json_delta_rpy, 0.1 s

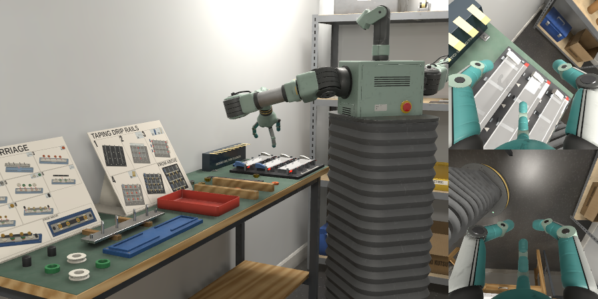R 406 -271 118, -6 0 -100, 27 -96 -2, 37, tips 0 -27 146, 23 14 147, -23 13 146. L 569 254 125, 50 -29 -81, 33 -81 49, 109, tips 0 63 147, 54 -32 147, -54 -31 147. Base. Camera -2028 1164 505, 95 -25 -16, -26 -97 0

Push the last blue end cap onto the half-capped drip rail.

{"left": {"position": {"x": 4.3, "y": 8.7, "z": 2.0}, "rotation": {"roll": -6.3, "pitch": 1.6, "yaw": 6.9}}}
